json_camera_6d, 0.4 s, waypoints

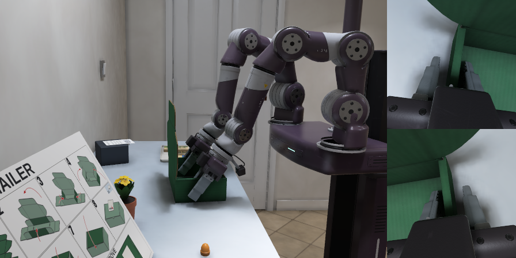R -40 139 1261, -61 79 5, -16 -19 97, 36. L -2 184 1041, -59 81 6, -15 -18 97, 36. Base. Camera 413, 1 -98 -19
{"right": {"position": [-0.040, 0.139, 1.261], "rotation": [-0.773, -0.585, -0.247, -0.163, -0.193, 0.968], "gripper": 0.036}, "left": {"position": [-0.002, 0.184, 1.041], "rotation": [-0.794, -0.563, -0.232, -0.153, -0.184, 0.971], "gripper": 0.036}, "base": [0.000, 0.000, 0.000]}

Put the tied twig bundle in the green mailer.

{"right": {"position": [-0.038, 0.045, 1.242], "rotation": [-0.772, -0.586, -0.248, -0.164, -0.193, 0.967], "gripper": 0.036}, "left": {"position": [0.001, 0.091, 1.023], "rotation": [-0.794, -0.562, -0.232, -0.154, -0.183, 0.971], "gripper": 0.036}, "base": [0.000, 0.000, 0.000]}
